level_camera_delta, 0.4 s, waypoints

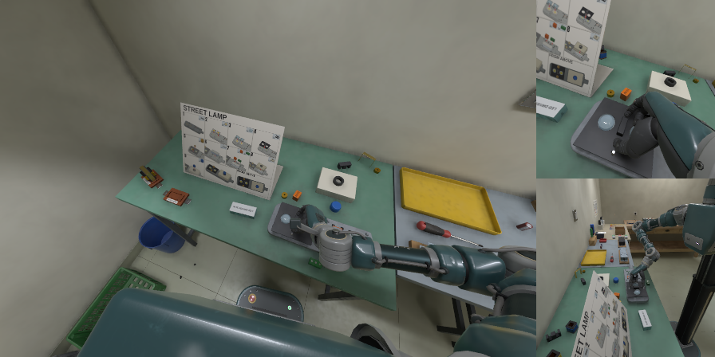R 98 598 235, -40 90 16, 35 -1 94, 29, tips 15 16 124, 14 78 125, 7 44 72, -10 40 63, -21 39 57. Base. Camera 1511, 0 82 57, 100 0 0

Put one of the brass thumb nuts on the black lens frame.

R505473498500500500501t500500500i500500500m500500502r500500503l500500501 B500500499
